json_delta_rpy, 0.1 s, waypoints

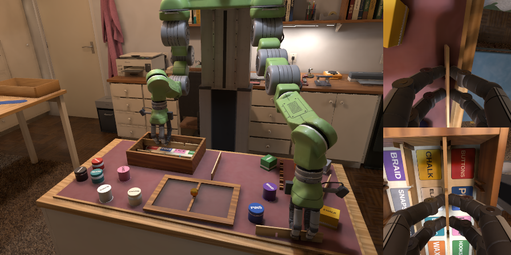R 371 -172 888, -1 0 -100, -100 1 1, 0, tips 18 -7 146, 18 7 146, -18 7 146, -18 -7 146. L 702 348 857, 12 1 -99, 99 7 12, 2, tips 18 9 147, 18 -9 147, -18 -8 147, -18 10 147. Base. Camera 1259 251 1374, -87 -29 -40, -30 95 -3

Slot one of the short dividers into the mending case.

{"right": {"position": {"x": 0.2, "y": 0.0, "z": -23.4}, "rotation": {"roll": -0.4, "pitch": -0.3, "yaw": 0.0}, "grip": 0.01, "thumb": {"thumb_x": 0.0, "thumb_y": 13.6, "thumb_z": -7.4}, "index": {"index_x": 0.0, "index_y": -21.9, "index_z": -11.5}, "middle": {"middle_x": 0.0, "middle_y": -20.2, "middle_z": -11.2}, "ring": {"ring_x": 0.0, "ring_y": 20.4, "ring_z": -11.4}}, "left": {"position": {"x": -0.2, "y": 0.3, "z": -0.1}, "rotation": {"roll": -0.3, "pitch": 0.2, "yaw": 0.0}, "grip": 0.00, "thumb": {"thumb_x": 0.0, "thumb_y": -13.8, "thumb_z": -6.6}, "index": {"index_x": 0.0, "index_y": 20.0, "index_z": -10.1}, "middle": {"middle_x": 0.0, "middle_y": 19.3, "middle_z": -10.6}, "ring": {"ring_x": 0.0, "ring_y": -19.5, "ring_z": -10.1}}, "base": {"forward": 0.0, "left": -0.4, "turn_left": 0.0}}
